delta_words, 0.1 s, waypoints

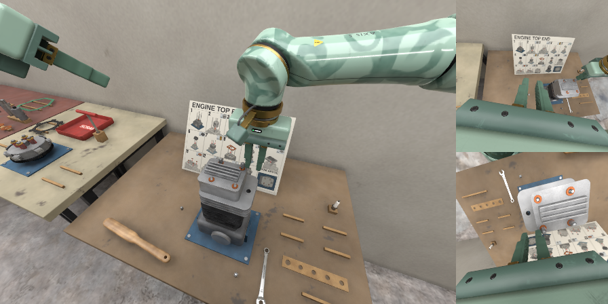R 60 280 279, 0 100 1, -94 0 34, 15. L -233 100 314, 41 71 58, 82 0 -58, 15. Base. Head 0 41. Camera 568, 0 66 75, 100 0 0

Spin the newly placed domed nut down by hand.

R left 4 down 1 away 5 tipnear 1 L right 1 down 1 away 2 tipaway 0 B500500500 E498500
